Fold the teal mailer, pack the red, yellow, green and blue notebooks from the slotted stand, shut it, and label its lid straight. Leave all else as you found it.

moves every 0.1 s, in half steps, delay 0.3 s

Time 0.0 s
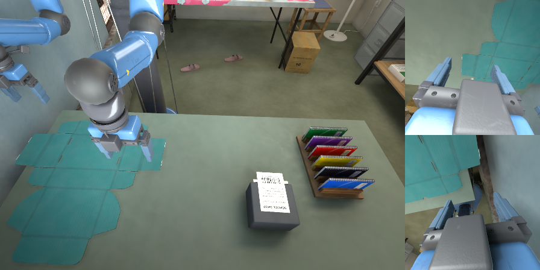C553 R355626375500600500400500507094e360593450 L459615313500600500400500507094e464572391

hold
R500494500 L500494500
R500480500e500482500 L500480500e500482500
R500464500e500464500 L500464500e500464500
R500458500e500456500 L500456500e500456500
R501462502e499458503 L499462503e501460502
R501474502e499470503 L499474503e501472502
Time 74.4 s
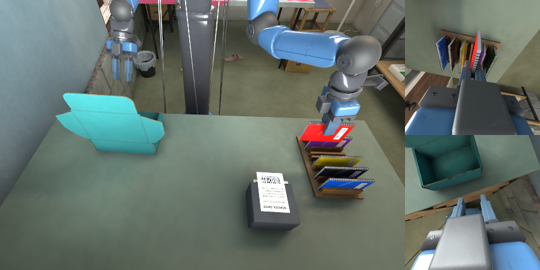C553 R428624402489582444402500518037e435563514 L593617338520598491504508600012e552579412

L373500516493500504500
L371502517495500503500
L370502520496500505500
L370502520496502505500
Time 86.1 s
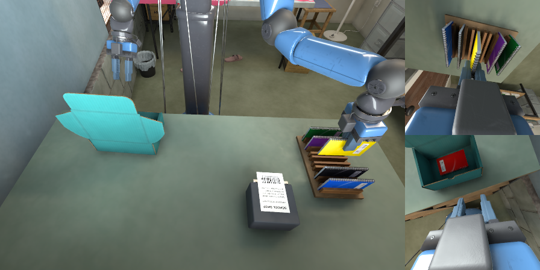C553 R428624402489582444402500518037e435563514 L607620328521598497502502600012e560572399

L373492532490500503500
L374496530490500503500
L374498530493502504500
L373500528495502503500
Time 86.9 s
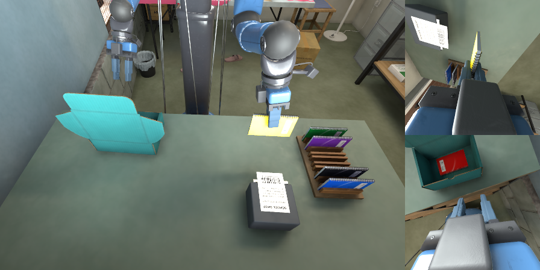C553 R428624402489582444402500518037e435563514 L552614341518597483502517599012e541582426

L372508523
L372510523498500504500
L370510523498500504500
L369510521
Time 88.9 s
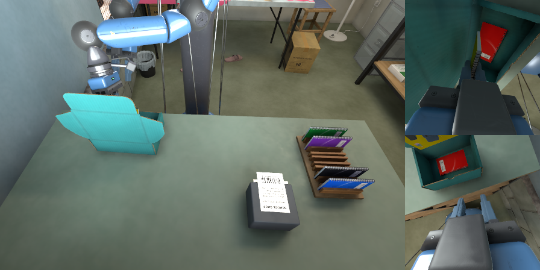C553 R428624402490582444402500518037e435563514 L438623354518590459506540591012e498570415

L500568488491500501500
L501570486489500502500
L500558488489502502500
L499542491492502502500
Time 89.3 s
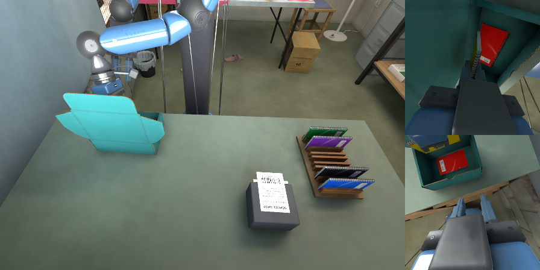C553 R428624402490582444402500518037e435563514 L438631353519588456506544590012e498569415

L500524496496500500500
hold
hold
hold
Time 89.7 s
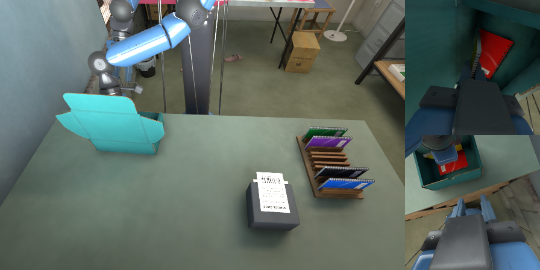C553 R428624402490582444402500518037e435563514 L438643350518585450506550587012e495568415

L500500500500500500528
hold
L500498500
hold
hold
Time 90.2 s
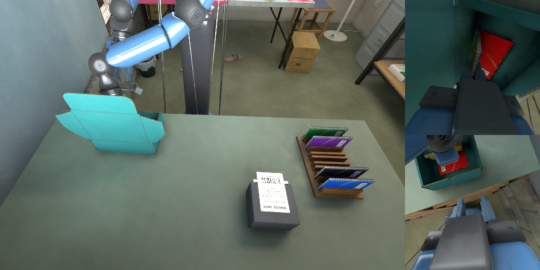C553 R428624402490582444402500518037e435563514 L438643350518585450506550586012e495567414

hold
L501500502
L502510515513500499500
L503520533530500499500
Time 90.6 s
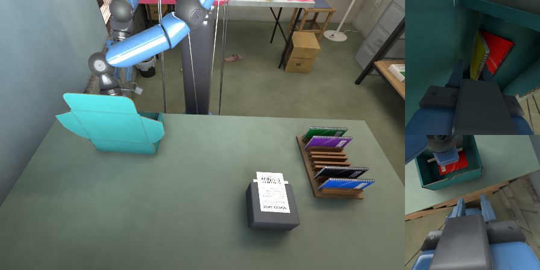C553 R428624402490582444402500518037e435563514 L438643350518585450506550586040e495567414

L502524543538500498500
L502522547540500497500
L499476538529500497500
L498420524
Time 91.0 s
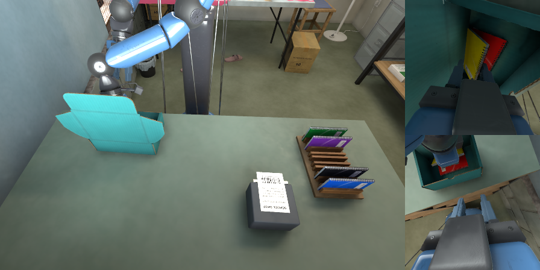C553 R428624402490582444402500518037e435563514 L438645354518589459506540591040e494567413

L539420515504500500500
L593450504504500500500
L624476497504498500500
L630488493504498500500
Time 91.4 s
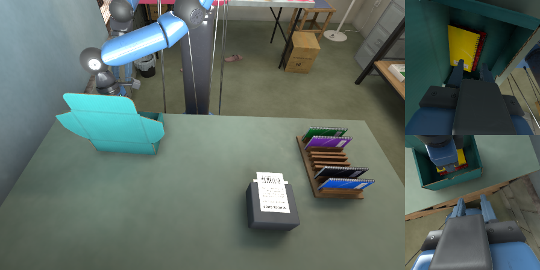C553 R427624402490582444402500518037e435563514 L438640362519596478506521598040e495567413

L632494492503498498500
L632494492503498498500
L631492495503500498500
L630492496503500498500
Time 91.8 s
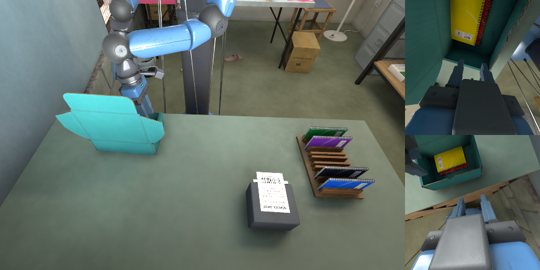C553 R428624402490582444402500518037e435563514 L461632362519597482506517598040e515578419

L631492495503498498500
L633492494503498498500
L633492494502498496500
L633492494502498496500
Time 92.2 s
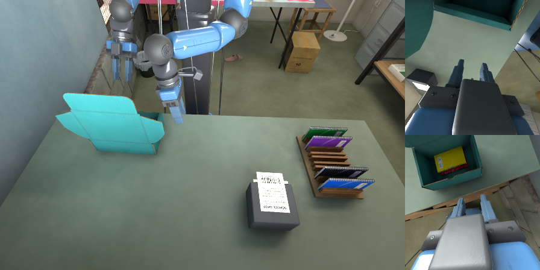C553 R428624402490582444402500518037e435563514 L490631361519597485506514599040e532582428

L631492495503500498500
L631492495503500498500
L631492495502498496500
L631492495502498496500
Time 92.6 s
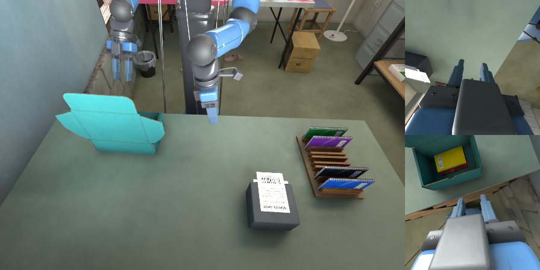C553 R428624402490582444402500518037e435563514 L518629359519597489505511599040e540583438

L631492495505500497500
L633492494505500497500
L633492494502498496500
L631490495502498496500
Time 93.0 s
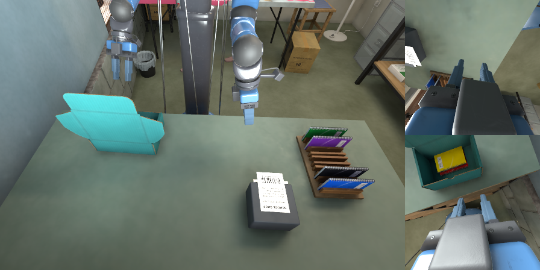C553 R428624402490582444402500518037e435563514 L547628358519598491504508600040e540583442

L631490495505498497500
L633492494505498497500
L631492495505500497500
L629492494
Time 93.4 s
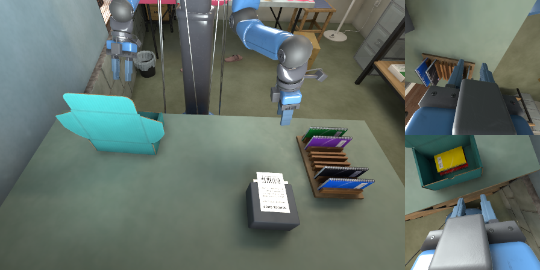C553 R428624402490582444402500518037e435563514 L575626357519598495504505600040e541583435

L599510495502498496500
L562530499
L531526501
L508510502
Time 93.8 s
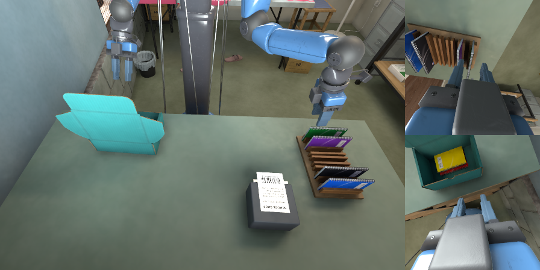C553 R428624402490582444402500518037e435563514 L604625356520598498504501600040e550581423

hold
hold
hold
L502500499
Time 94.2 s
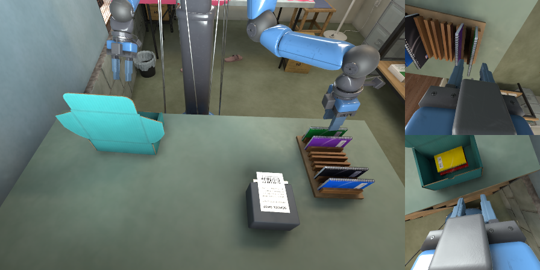C553 R428624402490582444402500518037e435563514 L612629355521598499503500600040e553581420

hold
L502500499
hold
hold
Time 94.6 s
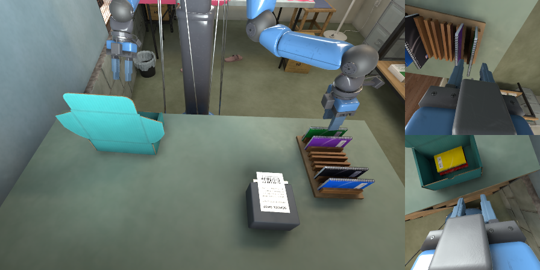C553 R428624402490582444402500518037e435563514 L612629355521598499503500600040e553581420

L502522496501496502484
L503548494501494502500
L503554494
L501548497
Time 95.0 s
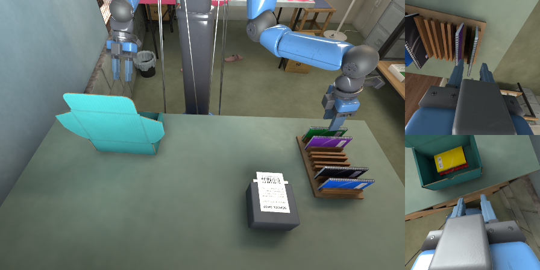C553 R428624402490582444402500518037e435563514 L612630355521598499503500600040e553581420

L500528500
hold
hold
hold
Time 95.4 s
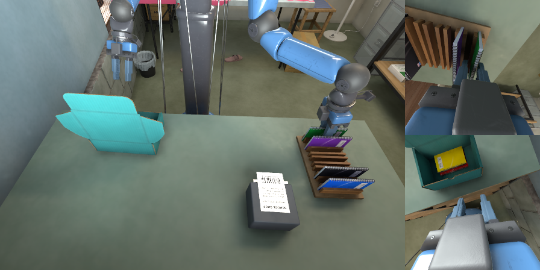C553 R428624402490582444402500518037e435563514 L613641354520598500500500600024e554580419

hold
hold
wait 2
L498498501
hold
